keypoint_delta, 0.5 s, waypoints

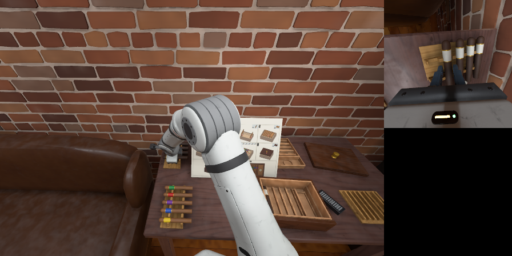R -91 670 570, 2 91 42, 1 -42 91, 25. Base. Camera 707, 0 64 77, 100 0 0

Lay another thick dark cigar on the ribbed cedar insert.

R500504501501495511500504491
